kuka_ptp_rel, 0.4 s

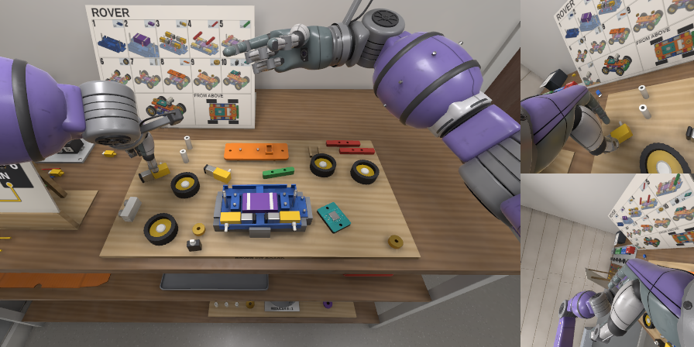R joints 97 25 -52 63 142 -77 37, 543 13 1103, -72 67 20, 58 73 -35, 52, tips 15 1 124, 15 92 125, 7 44 75, -10 41 66. L joints 130 51 -119 113 49 -74 105, 543 244 862, 0 0 -100, -86 -52 0, 16, tips 16 -25 125, 15 -69 126, 7 -43 74, -10 -40 66. Torso joints 379. Base. Head 0 50. Camera 179 0 1253, 64 0 -77, 0 -100 0

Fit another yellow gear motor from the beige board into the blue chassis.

R: PTP_REL {A1 0.01, A2 -0.03, A3 -0.01, A4 -0.08, A5 0.00, A6 -0.03, A7 -0.02}
R: GRIP(51.3)
L: PTP_REL {A1 -0.65, A2 -0.30, A3 -0.03, A4 -0.32, A5 -0.50, A6 0.08, A7 0.51}
L: GRIP(16.5)
